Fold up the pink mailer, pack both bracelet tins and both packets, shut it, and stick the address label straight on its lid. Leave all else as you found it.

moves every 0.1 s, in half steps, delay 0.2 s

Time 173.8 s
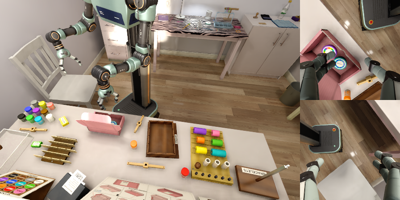C548 R345674488526594478437500423110t500431645i512559646m488558646e369620569 L440677397500600499581501559066t500542646i512459646m488459646e489635458

R399498565521498524500t500510500i500487500m500487500
R396500565520498526500t500509500i500494500m500494500
R396500565522500527500t500509500i500495500m500495500
R399498565520500526500t500510500i500496500
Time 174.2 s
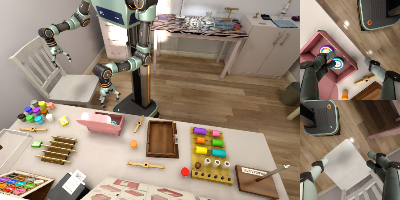C548 R325675500512599490437500422085t500443646i512546646m488544646e362614572 L441677398500600500581500559066t500542646i512459646m488459646e490635459

R401498564520500526500t500510500
R402500562520500526500t500501500m500497500
R408500560519500524500t500507500i500491500m500492500
R415500555518500523500t500504500i500499500m500500501
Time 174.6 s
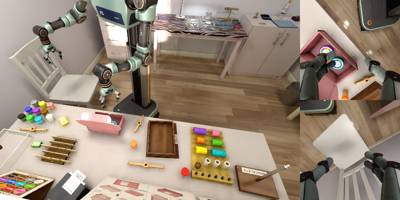C548 R300675515492599507437500422067t500455646i512540646m488540646e355609572 L441677398500600500581500559066t500542646i512459646m488459646e490635459

R433498542513498518500t500508499i500496500m500496500
R453498530510498514500t500501500i500504500m500504500
R477498518
hold
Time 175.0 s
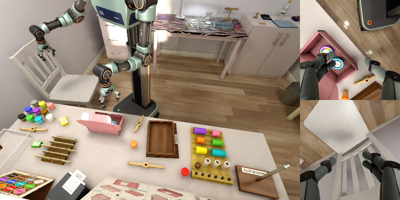C548 R283675526478596518438500422058t500461645i512536646m488536647e353608570 L441677398500600500581500559066t500542646i512459646m488459646e490635459

hold
R503496499
hold
B503503506
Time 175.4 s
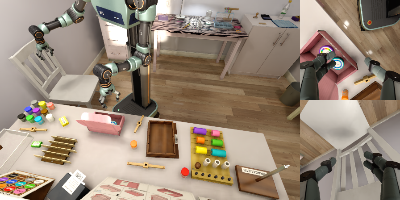C548 R281676527476595519438500422062t500460646i512539646m488539647e353608570 L441677398500600500581500559066t500542646i512459646m488459646e490635459

B508509518
B514516532
L505502494 B519523544
B523529553
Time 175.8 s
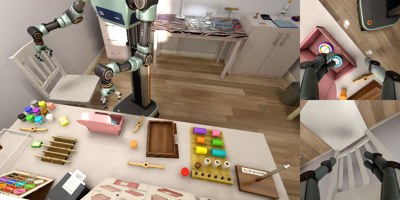C548 R281676515475595517442499419063t500460646i512539646m488539647e351608560 L447676394500600499578500562066t500542646i512459646m488459646e493635456

B527534563
B529537570
B531540576
B532543580
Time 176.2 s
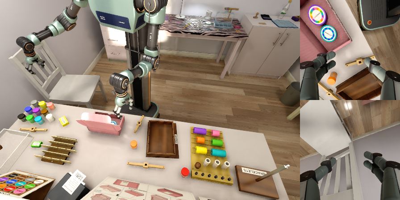C548 R288676466472595513456500410063t500460646i512539646m488539647e349608524 L472677376500600500566500575066t500542646i512459646m488459646e507635446

B533544582
B532542580
B530539575
B528537571
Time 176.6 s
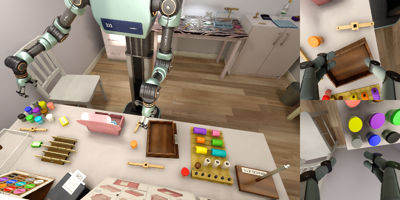C548 R309675407470595507478500402063t500460646i512539646m488539647e355608478 L509677361500600500547500588066t500542646i512459646m488459646e527635437

B525532561
B522527552
B517521540
B512514528
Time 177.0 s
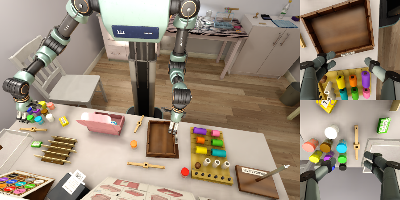C548 R336675365469595501496500400063t500460646i512539646m488539647e368608442 L541677356500600500531500595066t500542646i512459646m488459646e544635434

B506507515
hold
hold
hold
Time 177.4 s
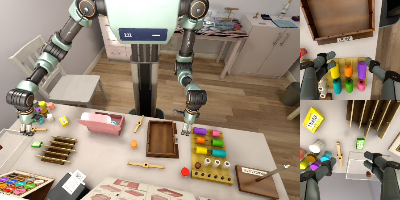C548 R345675353469595500502500400063t500460646i512539646m488539647e373608432 L550677355500600500525500597066t500542646i512459646m488459646e549635434

hold
hold
hold
hold
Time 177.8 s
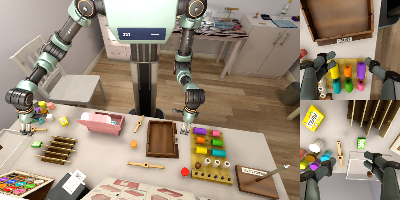C548 R344676354469595499502500400063t500460646i512539646m488539647e373608432 L549677356500600500525500597066t500542646i512459646m488459646e549635433

hold
hold
hold
R502506488
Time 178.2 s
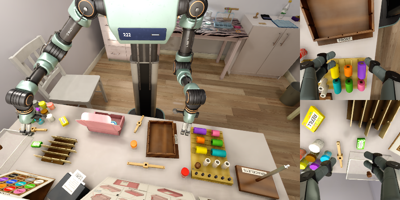C548 R344676354469595499502500400063t500460646i512539646m488539647e373608432 L550677355500600500525500597066t500542646i512459646m488459646e549635433

R501516471
R502524458
R502526454
R501522460
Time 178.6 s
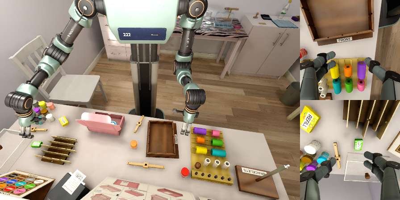C548 R344678350469595499502500400063t500460646i512539646m488539647e375611429 L550677356500600500525500597066t500542646i512459646m488459646e549635433

R501514471
R502506488
R502500496
hold
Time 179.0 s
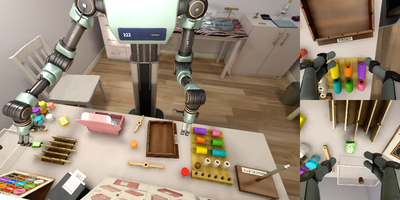C548 R344683342469595500502500400063t500460646i512539646m488539647e383615418 L550677355500600500525500597066t500542646i512459646m488459646e549635433

hold
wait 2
R503496504
hold
R503496504
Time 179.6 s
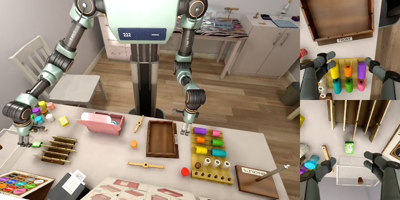C548 R344683342469595499502500400063t500460646i512539646m488539647e383615418 L550677355500600500525500597066t500542646i512459646m488459646e549635433

hold
hold
R496518503500502500500t500504500i500496500m500496500
R490538502500504500500t500505500i500490500m500490500
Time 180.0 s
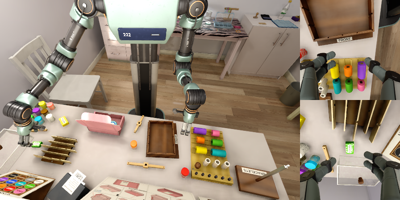C548 R344683342469595499502500400063t500460646i512539646m488539647e383615418 L550677355500600500525500597066t500542646i512459646m488459646e549635433

R486552502500506500500t500505500i500495500m500495500
R486548502t500505500i500495500m500495500
R487544502499502502500t500505500i500496500m500496500
R489536503499502502500t500503500i500498500m500498500
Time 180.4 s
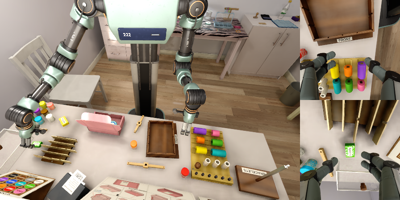C548 R342691342470595501498500400052t500464646i512533647m488533647e385616415 L550677355500600500525500597066t500542646i512459646m488459646e549635433

R492528503t500510498i500492499m500492499
R492526503t500504499i500497500m500497500
R492524503t500501500i500500501m500499500
R495522502t500497501i500502501m500502501
